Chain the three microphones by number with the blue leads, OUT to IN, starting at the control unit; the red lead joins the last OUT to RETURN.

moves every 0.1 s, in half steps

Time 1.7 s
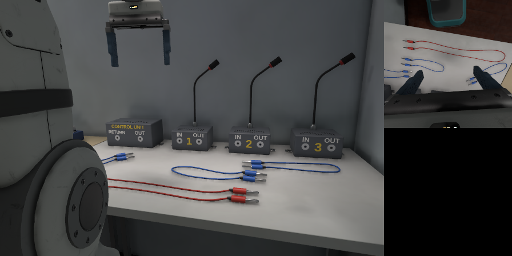C512 R470492390500600501400500504110e461425297

R500500500500500500460
R498504505500502500460
R492512513502506499460
R480528528504514499460
R468544546506522500460
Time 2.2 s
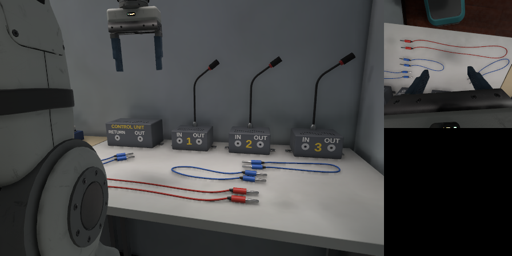C512 R467495393501600502401500511079e462425299

R455560565510530498460
R450570580512538498460
R445576584511540496462
R446578585513540495500
R446578585513540495500
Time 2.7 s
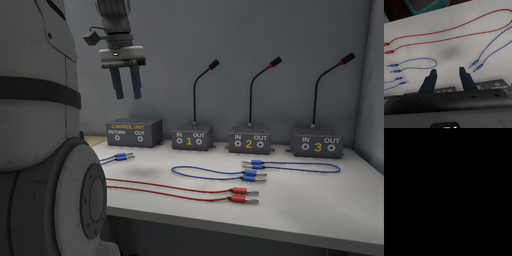C512 R454514414506599511410501543044e460427317

R446578585513542495500
R446578585512542493500
R446578585512542491500
R446578585510540492500
R448578585510540492500
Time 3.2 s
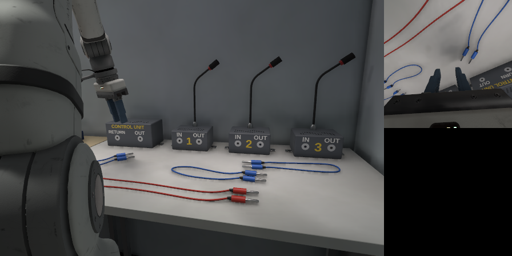C512 R440534435517597515431501572032e451436342

R449576582509540490500
R450574580509540490500
R452570574507536491500
R458562566507532491500
R467546550505526492500
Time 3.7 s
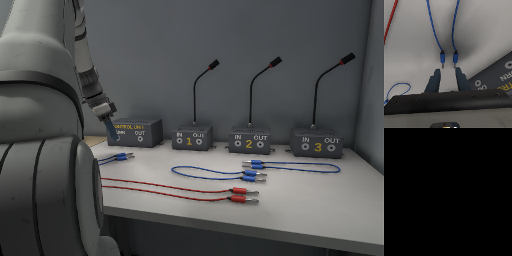C512 R428552454530595513458500591032e439454365

R478532533502518495500
R490516519501508497500
R496506508502502499500
hold
hold
hold
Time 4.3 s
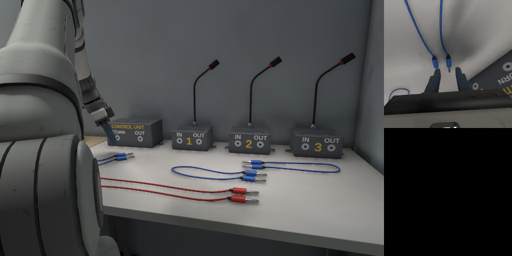C512 R426555457532594513463500593032e436461370

hold
R504508501
R510520505500502500500
R516540509500504500500
R519552512
R518554508500502500500
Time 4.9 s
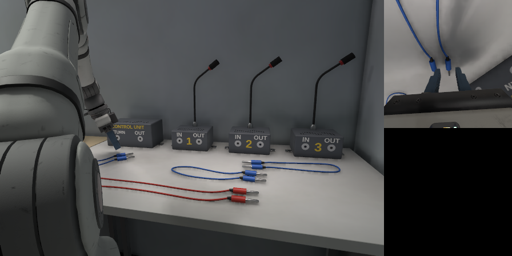C512 R429562459532594512465500594032e436465373

R515546505
R510536503
R504524501
hold
R499504498
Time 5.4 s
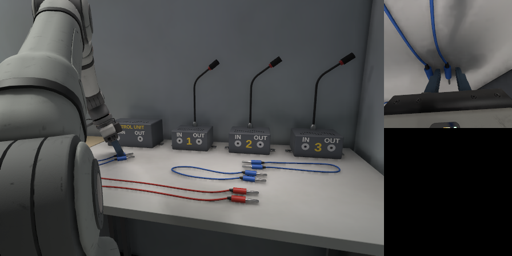C512 R431570460532594512465500594032e436468376

hold
hold
R499504498498500501468
hold
hold
hold
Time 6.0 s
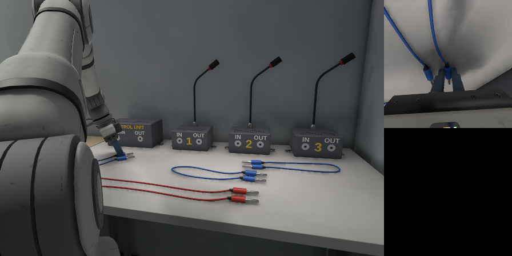C512 R431570460532594512465499594014e437468376

hold
R501504497
R501498497
R501486497
R500462500
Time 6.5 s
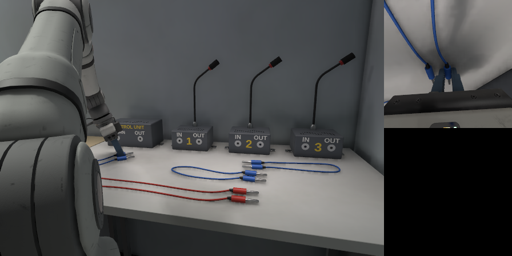C512 R431568460532594511465500594013e437468376

R500434500500498500500
R502426499500488500500
R504434501500472500500
R509456501500456500500
R511480500500444500500
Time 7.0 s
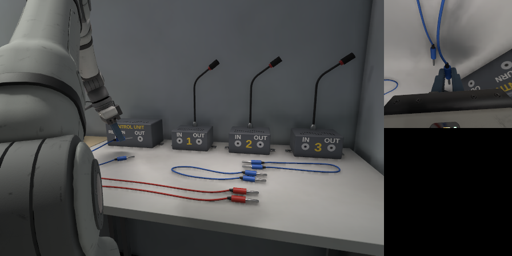C512 R432554460529594519445500583013e439459369

R512498498500438500500
R512506498500436500500
R514508503500436500500
R514512510501438502500
R515520524501446502500
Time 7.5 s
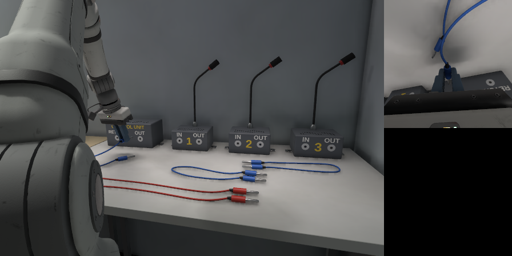C512 R436556461514594532409500542013e445453365

R517530543500460500500
R518532549500476500500
R512526540500488500500
R508512523
R503504509
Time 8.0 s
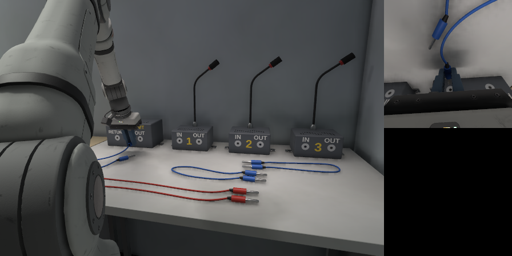C512 R439562470509594533404500527013e448459371

hold
hold
hold
R501500508
R504500516500502500500
R506500523
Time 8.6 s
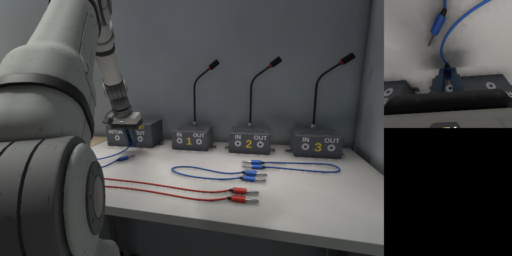C512 R439562472509594533404500528013e448461373

R506500528
R506498530
R508500527
R508500523502500499500
R507498521
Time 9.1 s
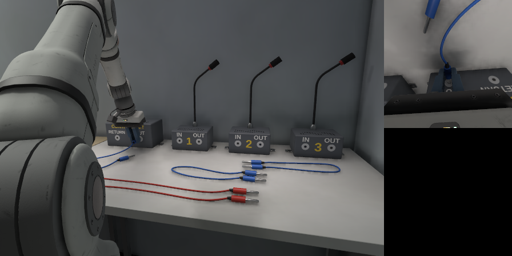C512 R441562479510594533404500528013e449465377

R505500513
hold
hold
R504500511
R506500517
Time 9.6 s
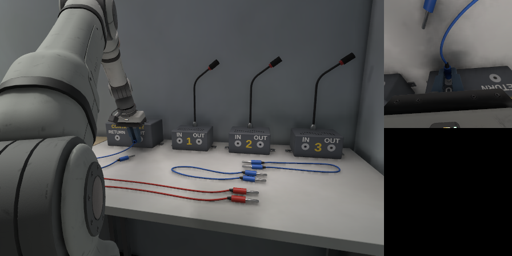C512 R442562481510594533404500528013e449467378

R509500524
R509500526
R512500532
R510500528
R507500521
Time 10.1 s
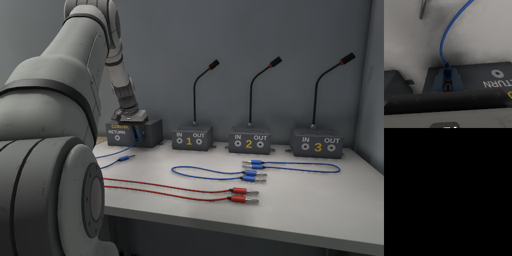C512 R442561484509594532404500528013e449471381

hold
hold
R505500515
R503500509
R503500503
R501500497
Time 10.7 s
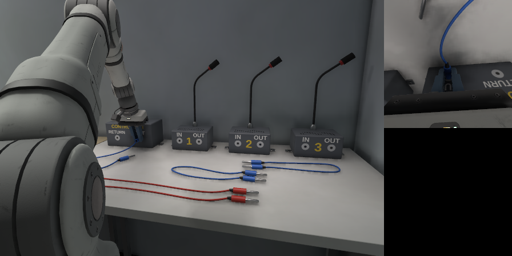C512 R442561484509594532404500528013e449470380

hold
hold
R501500497500502500518
hold
hold
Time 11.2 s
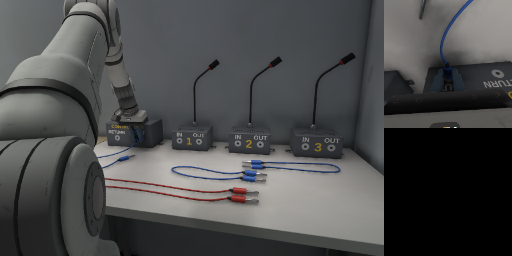C512 R443562484509594533404500528021e449469380

hold
hold
hold
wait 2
R498488494
R495474487
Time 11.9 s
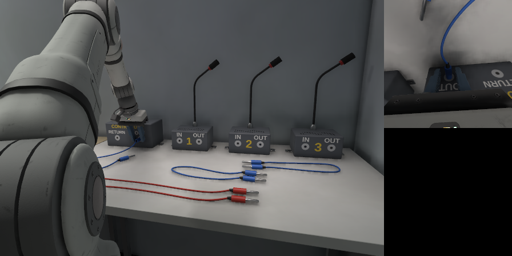C512 R442560483510594533404500529031e449469379

R492452473
R488440460500506500500
R485448440500518500500
R481470424499530498500
R477496406499540498500
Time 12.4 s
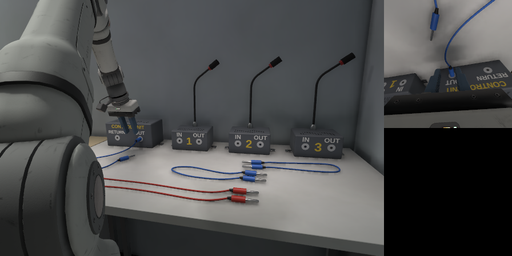C512 R439550469515594532409500542031e447457369

R476510398500548500500
R478520404498546501500
R482522421498538501500
R487520445498526501500
R492510465500516500500
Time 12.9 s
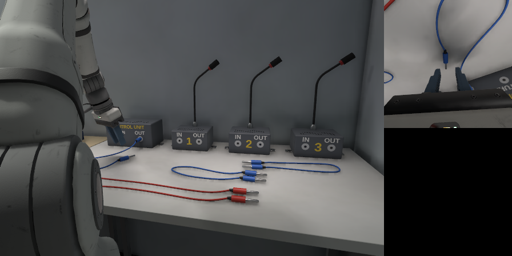C512 R434554449523594525427500569031e443449360

R496504484500508500500
hold
hold
R500500500
R500502500
R503510501500502500500
